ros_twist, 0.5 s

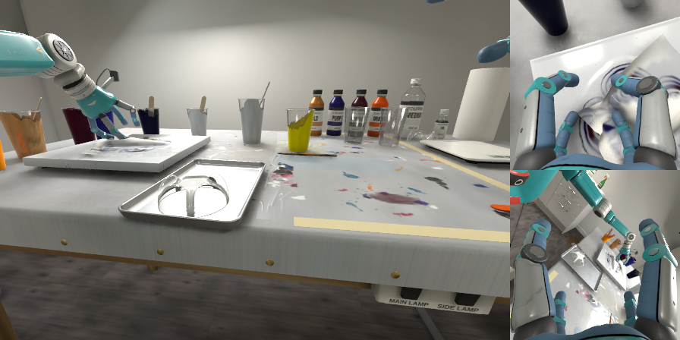R 442 -167 1010, -18 97 -17, 98 19 1, 126, tips 0 -73 123, 72 0 123, 0 72 123, -72 0 123. L 751 464 810, 61 -18 -77, 31 -84 44, 65, tips 0 35 123, 35 0 123, 0 -43 123, -43 0 123. Camera 172 13 901, 94 13 -32, 14 -99 0

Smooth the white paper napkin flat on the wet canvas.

right_twist: {linear: {x: 0.001, y: 0.000, z: 0.000}, angular: {x: 0.00, y: 0.00, z: 0.00}}
right_gripper: {position: 0.126}
right_thumb: {thumb_x: 0.000, thumb_y: 0.000, thumb_z: 0.000}
right_index: {index_x: 0.000, index_y: 0.000, index_z: 0.000}
right_middle: {middle_x: 0.000, middle_y: 0.000, middle_z: 0.000}
right_ring: {ring_x: 0.000, ring_y: 0.000, ring_z: 0.000}
left_twist: {linear: {x: -0.022, y: -0.032, z: 0.138}, angular: {x: -0.01, y: -0.01, z: 0.08}}
left_gripper: {position: 0.090}
left_thumb: {thumb_x: 0.000, thumb_y: 0.033, thumb_z: 0.000}
left_index: {index_x: 0.034, index_y: 0.000, index_z: 0.001}
left_middle: {middle_x: 0.000, middle_y: -0.016, middle_z: 0.000}
left_ring: {ring_x: -0.011, ring_y: 0.000, ring_z: 0.000}
